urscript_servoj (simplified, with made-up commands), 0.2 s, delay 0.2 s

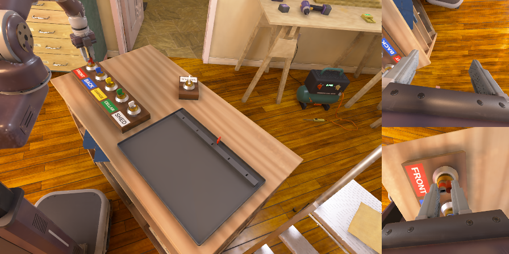R joints 1 68 28 38 0 46 144, 582 -197 901, 0 0 -100, 58 -82 0, 24. L joints -25 10 26 115 0 29 25, 346 59 1100, 0 0 -100, 0 100 0, 94. Torso joints 858. Base. Camera -445 -523 1555, 64 -13 -76, -12 -99 7
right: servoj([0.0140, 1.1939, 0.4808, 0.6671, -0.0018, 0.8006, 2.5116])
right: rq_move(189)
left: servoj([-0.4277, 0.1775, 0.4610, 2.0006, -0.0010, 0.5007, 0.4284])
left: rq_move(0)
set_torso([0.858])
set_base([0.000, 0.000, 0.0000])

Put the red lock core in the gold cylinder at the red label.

right: servoj([0.0103, 1.2196, 0.4781, 0.6548, -0.0099, 0.7850, 2.5297])
right: rq_move(222)
set_base([0.000, 0.000, 0.0001])
